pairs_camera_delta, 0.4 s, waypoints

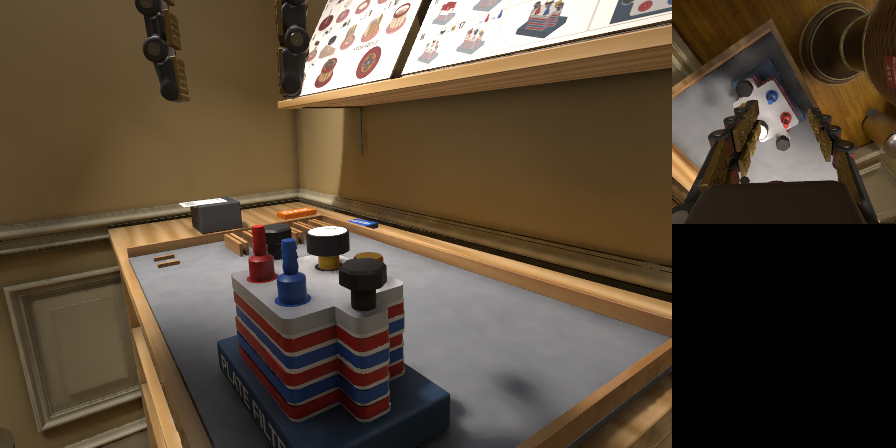R -67 -100 259, 5 97 23, -100 6 -6, 60. Camera 252, -4 -97 -23

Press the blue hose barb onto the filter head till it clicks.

position x=+0 y=-2 z=+0 rotation rx=-0.1 ry=-0.1 rz=+0.3
